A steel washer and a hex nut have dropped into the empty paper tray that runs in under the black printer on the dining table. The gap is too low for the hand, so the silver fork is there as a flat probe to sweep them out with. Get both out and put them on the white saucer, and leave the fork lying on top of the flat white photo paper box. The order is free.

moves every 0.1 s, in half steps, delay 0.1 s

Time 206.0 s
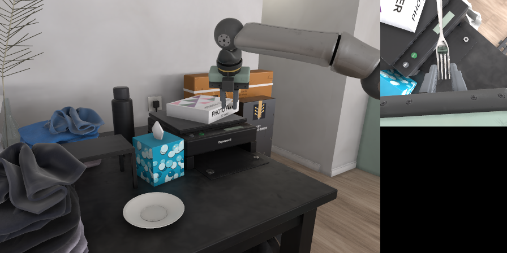C518 R530549461507590543599500484023e604520401

R476506599502466501500
R474506597502468501500
R476506599500468500500
R477506597500470500500
R478504590502472501500
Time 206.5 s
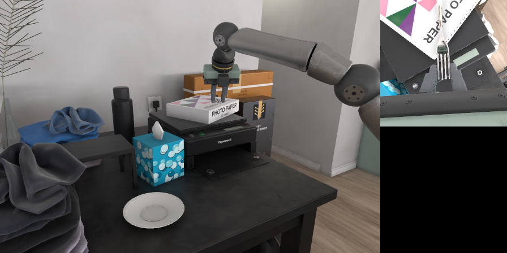C518 R522551491492590542598499519023e598530420

R479508581502476501500
R485516568500482500500
R490526552500486500500e490556555
R493528527500492500500e508498503
R497522505e513466475
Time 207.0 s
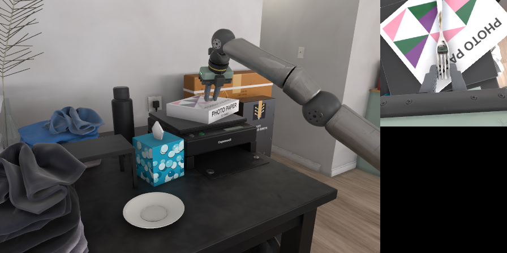C518 R519556507486590540594500534023e593544437

R497516500e509476477
Re505488489
hold
hold
R498500499500500500519
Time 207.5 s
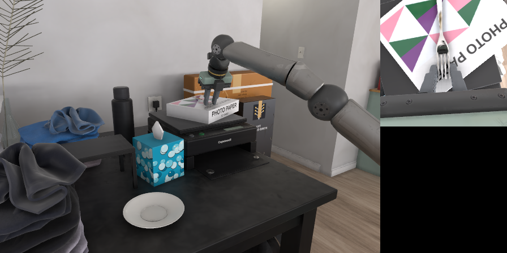C518 R519558507485590541594500534023e594541434

hold
R500500500
hold
R501496498
R504482488
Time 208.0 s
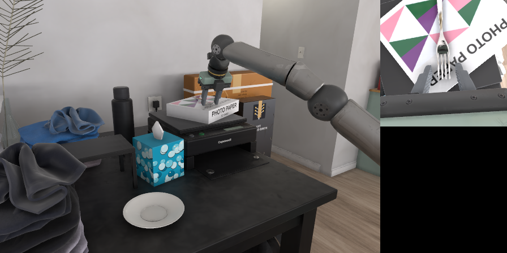C518 R519558507485590541594500534042e594541434

R512468477
R529464459497502500500
R550470447491504499500
R567486437488504496500
R578506436486506495500
